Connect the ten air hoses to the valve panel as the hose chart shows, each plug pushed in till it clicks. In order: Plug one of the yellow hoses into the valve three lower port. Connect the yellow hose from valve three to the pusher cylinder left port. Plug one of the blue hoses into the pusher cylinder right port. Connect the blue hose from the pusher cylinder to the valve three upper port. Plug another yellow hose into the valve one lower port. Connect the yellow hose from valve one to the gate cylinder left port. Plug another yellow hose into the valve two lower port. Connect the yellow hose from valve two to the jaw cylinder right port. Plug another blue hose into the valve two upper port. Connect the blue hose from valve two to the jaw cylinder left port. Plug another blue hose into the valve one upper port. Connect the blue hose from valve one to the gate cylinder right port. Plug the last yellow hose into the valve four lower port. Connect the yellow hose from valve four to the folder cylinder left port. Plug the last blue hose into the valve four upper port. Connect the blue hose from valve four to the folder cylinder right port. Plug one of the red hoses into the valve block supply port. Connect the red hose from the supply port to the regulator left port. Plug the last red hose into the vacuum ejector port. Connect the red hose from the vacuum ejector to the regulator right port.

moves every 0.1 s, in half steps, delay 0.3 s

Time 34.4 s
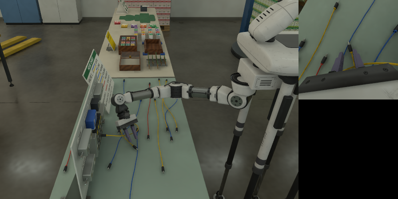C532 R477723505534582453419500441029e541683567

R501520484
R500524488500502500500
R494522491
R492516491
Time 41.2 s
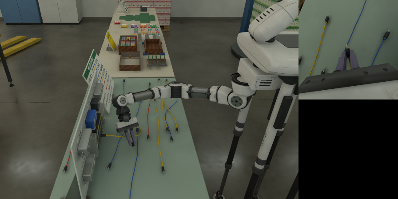C532 R476714489521582447407500463012e540680567

R487482456500536500500e500490502
R485486456500536500500
R485488456500536500500
R485490456500536502500
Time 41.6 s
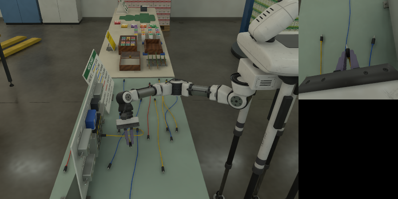C532 R474708481508582443401500486012e540677567

R487490456500536502500
R487488458500536500500
R485488458500538500500e491470488
R485490458500538500500
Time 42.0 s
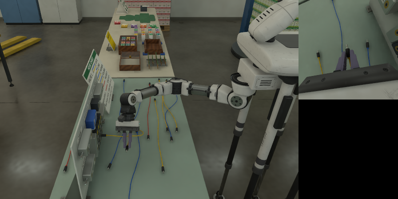C532 R470706470490582444402500517012e539675565

R487488458500536500500
R485490458500536500500
R485490458500536502500
R486490460500538502500e487462466
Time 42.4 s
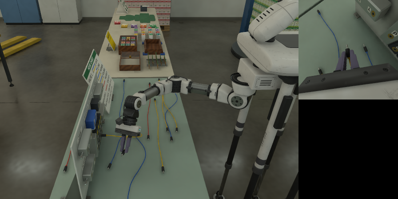C532 R467704461477582448409500541012e536669561

R486488460500538500500
R488490460500536500500
R488492460502536500500
R488492460502536500500
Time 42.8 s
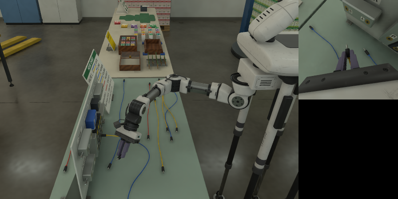C532 R464701452463582456424500564012e533662553

R488492462500538502500
R488492462500538502500e491474438
R490494461500536500500
R492496463502536500500
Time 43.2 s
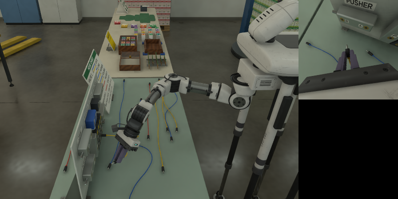C532 R461699443453582468444500583012e530657541

R495500464502536502500
R495502464500536502500
R485508466500536502500
R475514468500534502500e505500417
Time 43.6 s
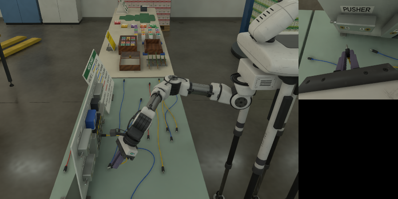C532 R459698434445582484472500596012e528654525

R461516480500522500500
R453512489500510500500
R467508499
hold
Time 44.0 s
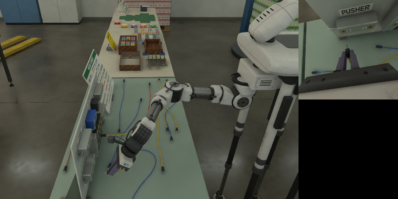C532 R455700428442582497494500600012e529654509

hold
R500500500
hold
hold
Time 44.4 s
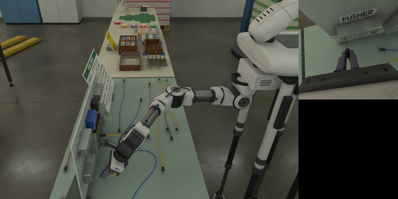C532 R450701427442582498496500600012e530656506

hold
hold
hold
hold
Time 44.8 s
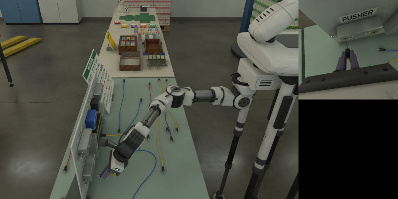C532 R450701427442582498496500600012e530656506

hold
hold
hold
R487496499500500502500
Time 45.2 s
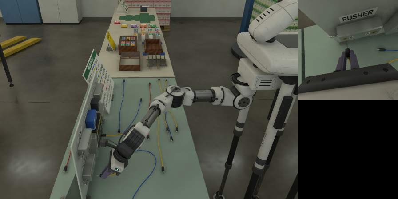C532 R450701427442582498496500600012e530656506

R473494496
R471496496500500502500
R475498497
R484498499
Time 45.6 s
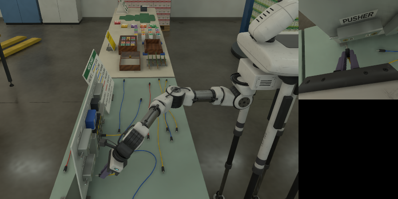C532 R447700427442581498496500600012e530657503

hold
hold
R496498501
R507498503
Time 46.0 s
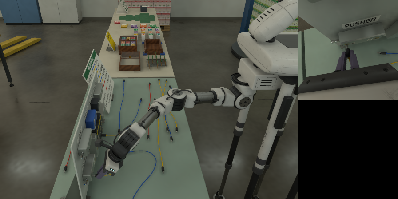C532 R445700426443582499497499600012e531657500

hold
R500498502
R492498500
R485500499
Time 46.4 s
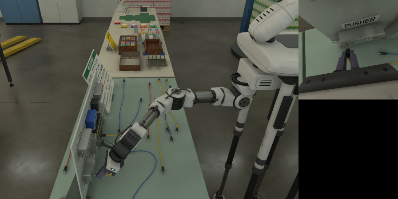C532 R446700427441581498496500600012e530657503

hold
R494500499
hold
hold
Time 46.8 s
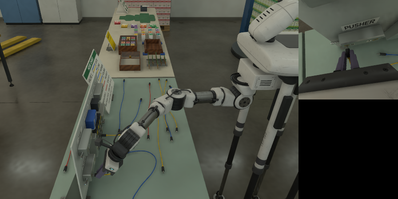C532 R444700427442581498497500600012e531657501

R487500499
R477502499499500504500
R475502497499500506500
R473502497499498506500
R473504497500498508500
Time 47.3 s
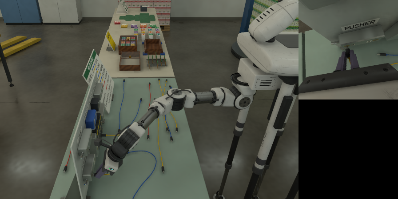C532 R443700427441581499497500600012e531658500

R475504497498498511500
hold
hold
R490502500497498505500e496492509
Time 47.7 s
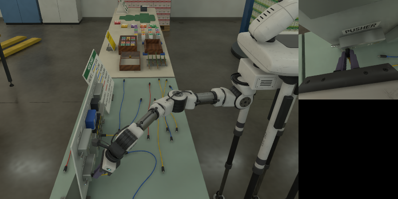C532 R442700427440580499497499600012e531658498

R502502500498498500500
R506502499
hold
hold
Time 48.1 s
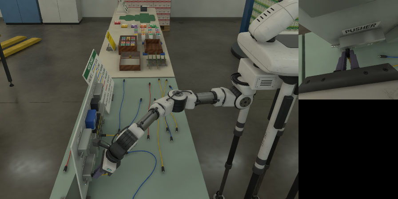C532 R441700427440580498497500600012e531657500

hold
hold
R500500500500500500500
hold
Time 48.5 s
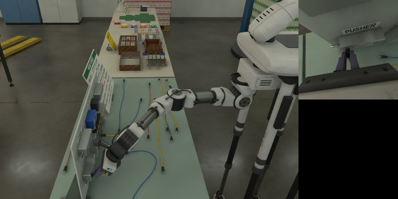C532 R441700427439579498497500600012e531657500

hold
hold
R502500500500500500513
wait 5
R506492501500498498500
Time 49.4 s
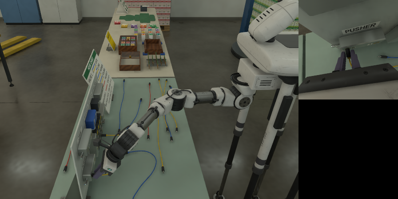C532 R442700427439579498497500600025e531657500

R526474505
R542458516500492498500
R556456542500480498500
R556466564500470498500e492472628
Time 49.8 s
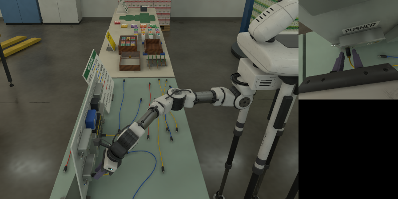C532 R446696427440580497495500600025e530656503

R543484577500466498500e501482633
R527498580500462498500e508502625
R516508585500462498500e515514621
R508512588499462496500e522522614
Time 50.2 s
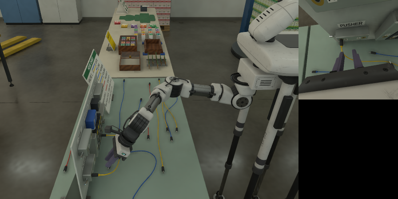C532 R455690439442580486476500597025e529650528

R502516589499460496500e525526603
R498518588500460498500
R496518589500462498500
R496516589500462498500
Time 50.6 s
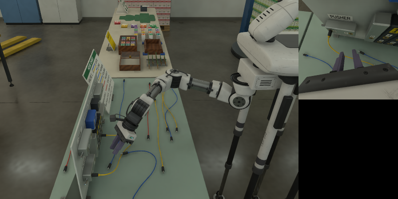C532 R457693460450581468446499584025e533654552

R496518591500462498500e534538566
R496518591500462500500e530538555
R496518591500462500500
R496518589500462498500
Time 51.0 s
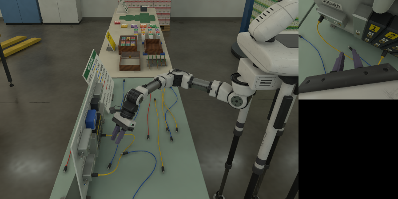C532 R457697478460581457427500568025e540663569

R496520589500462498500e519530525
R496520591500462500500e514522518
R496518591500462500500e508520509
R497524593502462500500e502514502
